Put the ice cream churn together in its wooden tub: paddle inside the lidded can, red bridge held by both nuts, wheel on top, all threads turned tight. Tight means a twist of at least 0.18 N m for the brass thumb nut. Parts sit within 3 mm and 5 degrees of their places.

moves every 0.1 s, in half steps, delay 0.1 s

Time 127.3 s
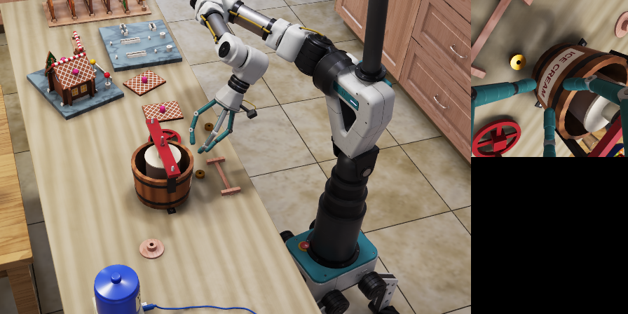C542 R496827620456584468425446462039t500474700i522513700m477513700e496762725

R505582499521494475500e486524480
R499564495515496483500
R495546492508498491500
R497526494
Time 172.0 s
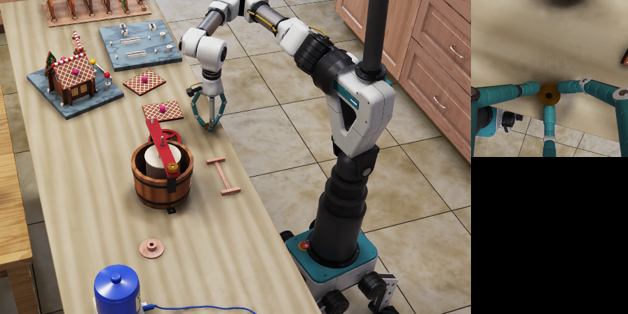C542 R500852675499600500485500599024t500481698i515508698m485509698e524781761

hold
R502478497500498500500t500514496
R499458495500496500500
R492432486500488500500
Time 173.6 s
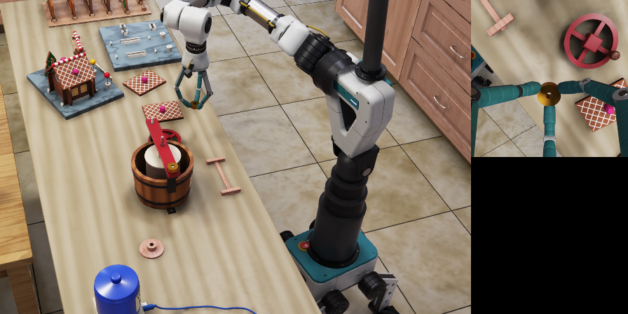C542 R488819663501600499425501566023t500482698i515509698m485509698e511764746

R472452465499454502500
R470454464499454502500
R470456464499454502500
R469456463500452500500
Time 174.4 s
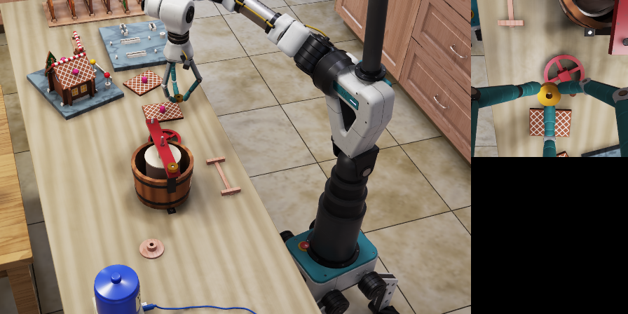C542 R476804650501600500401501513023t500482698i515509698m485509698e503753732

R464466458499454502500e481484454
R461470456502452501500e479484448
R458476452502454501500e479488446
R454486445499458502500e477490440
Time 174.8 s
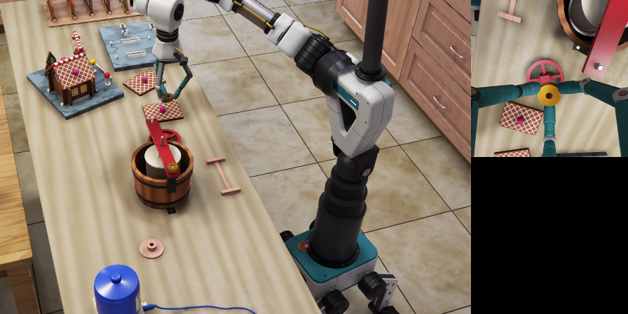C542 R469799643501600500401501484023t500482698i515509698m485509698e500748723

R450498443499464502500e478492438
R457512451499474502500e479502448
R470520464e483508462
R488516481e490510482
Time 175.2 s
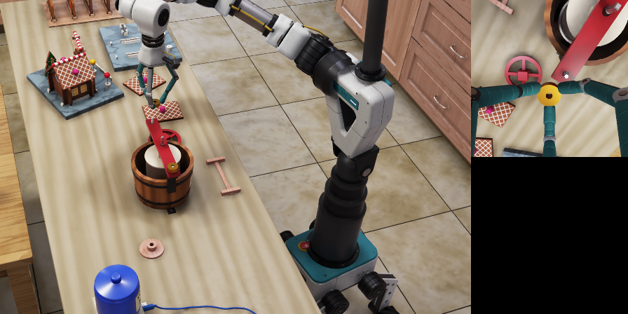C542 R460798633500600500407500462023t500482698i515509698m485509698e496746712

hold
hold
hold
hold
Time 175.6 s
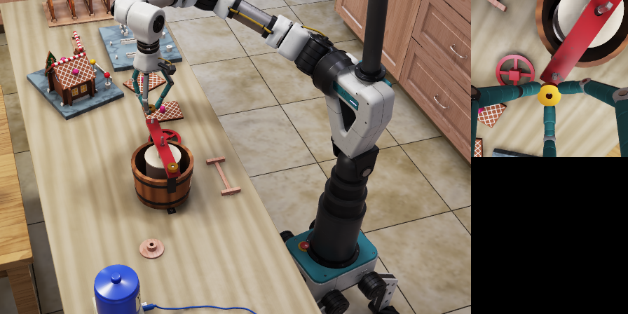C542 R458800631500600500408500460023t500482698i515509698m485509698e495747710

hold
R505498496500494500500
R506498494500486500500
R506500490500476500500i483489494m518488493
R507500488500468500500
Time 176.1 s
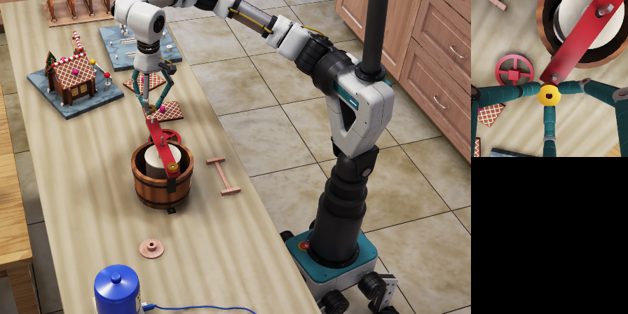C542 R458800631500600500410500457023t500482698i515509698m485509698e495747709

R507500488500462500500
R509500489500460500500
R508500491500462500500
R508502491500468500500
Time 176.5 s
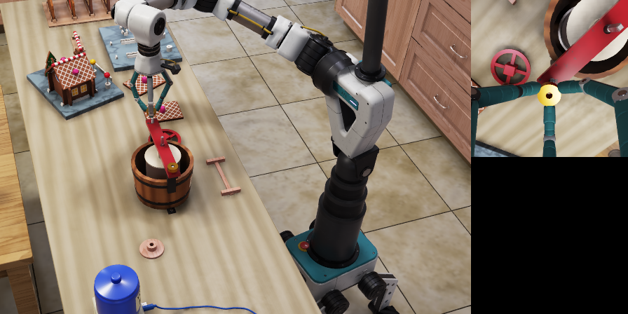C542 R458801629500600500421500439023t500482698i515509698m485509698e494748708

R507508492500480500500
R506512494500488500500
R505514496
R504512498
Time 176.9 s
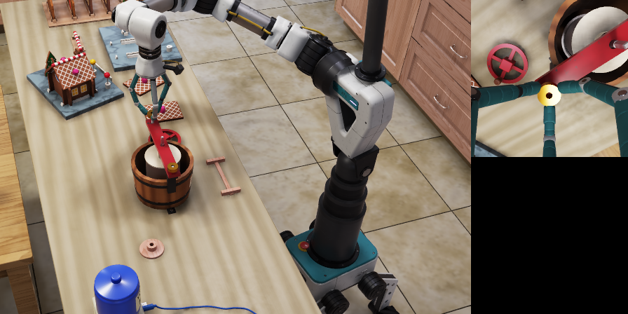C542 R459803627500600500431500428023t500482698i515509698m485509698e493749707

R503512499e501500503
R503512499e501500503
Ri482490493m517488493e501500503
hold
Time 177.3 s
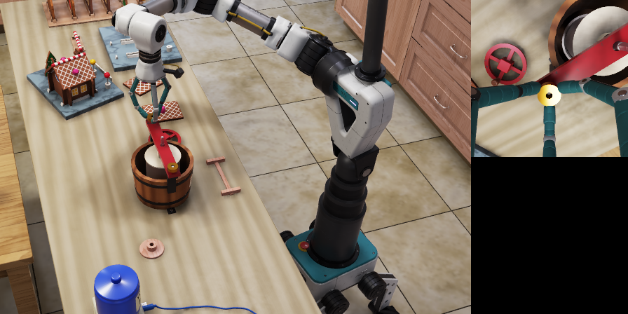C542 R459806627500600500431500427023t500482698i515509698m485509698e493749708

hold
hold
R503498499500522500500
R503496499500548500500
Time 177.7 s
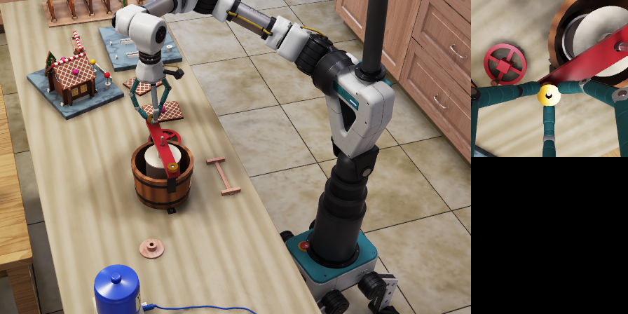C542 R459806627500600500431500427023t500481698i515509698m484508698e493749708

R503496499500584500500
R503496499502612501500
R503496499502628501500e505490503
R503496499500634500500
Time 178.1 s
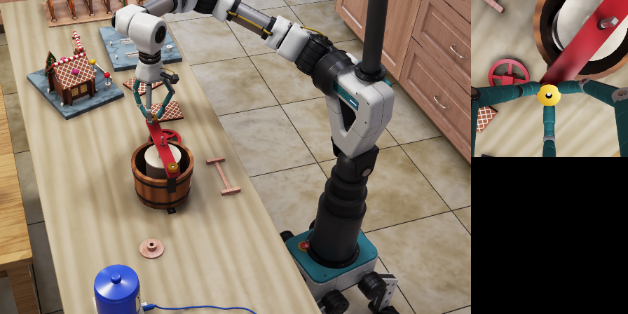C542 R459806627501600500407501462023t500481698i515508698m485509698e494749708

R503496499500634500500
R503498499500636500500e505490503
R504498498500636500500
R504496498502636501500
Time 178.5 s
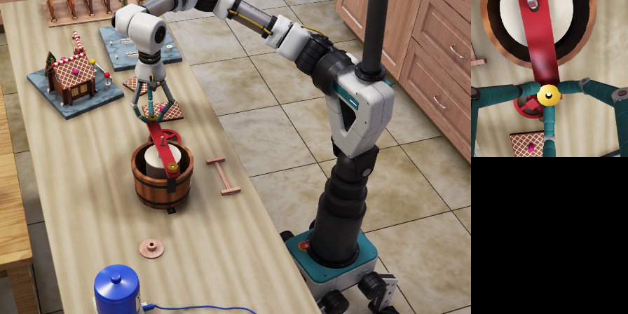C542 R459806627501600500409501542023t500481698i515508698m484509698e495747708

R504496498502634501500e506488501
R504496498500634500500
R504496498499636502500
R503498499499636502500e506486501
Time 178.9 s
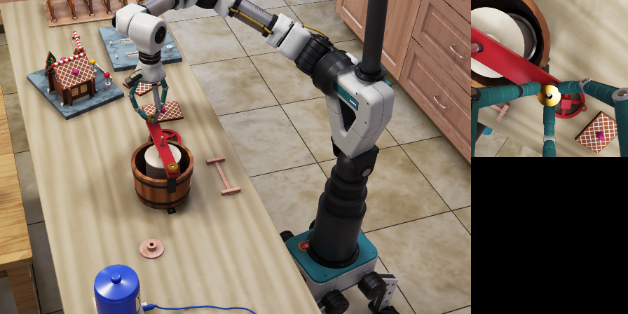C542 R459806627501600500470500595023t500482698i515509698m484509699e496744708

R503498499500636500500
R504496498500636500500
R504498498500636500500e508482495
R504498498500634500500
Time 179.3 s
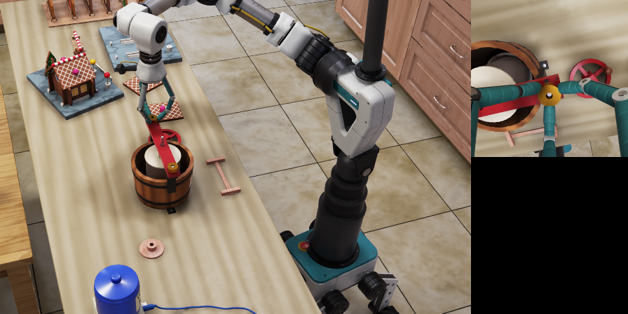C542 R459806628500600499550500587023t500482698i515509698m484509699e497741708

R503496499500634500500
R503498499500636500500e500500500
R501498498500636500500
R501498498500636500500
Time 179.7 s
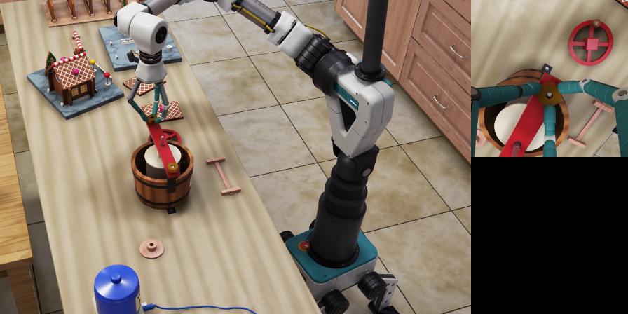C542 R459806627500600500598500522023t500482698i515509698m485509699e499738708

R501496498500636500500e496508500
R501498498500636500500
R501498498500634500500
R503496499500634500500e496508500
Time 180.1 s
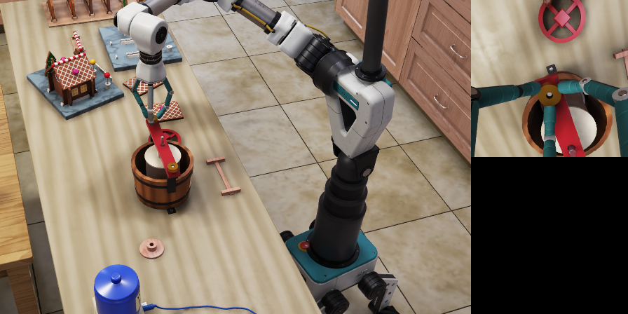C542 R459806627500600500582500443023t500482698i516509698m485509699e498738708

R503498499500636500500
R503498499500632500500t500511497i485493495m512490495
R503498499500612500500t500504499i495498499m504497499
R503498499500582500500t500499500i501500500m499500500
